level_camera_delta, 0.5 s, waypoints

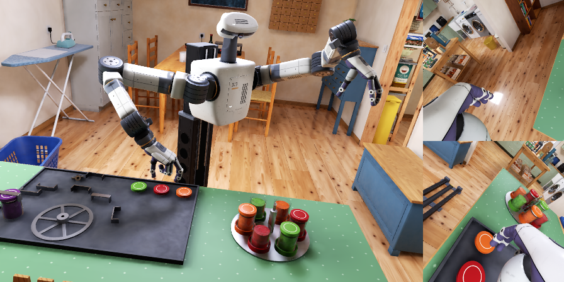R -115 602 982, 1 100 -1, 99 -1 -12, 68, tips 15 5 125, 24 88 125, 6 88 125, -10 40 66, -21 39 60. L 522 269 1041, 0 100 0, -75 0 66, 96, tips 15 12 123, 21 -106 124, 4 -106 125, -13 -107 122, -28 -104 102. Base. Camera 684, 4 42 91, 100 -9 0

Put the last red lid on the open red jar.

R488503506501497501501t500501500i500500500m500500500r500500500l500501499 L500500500 B500500500
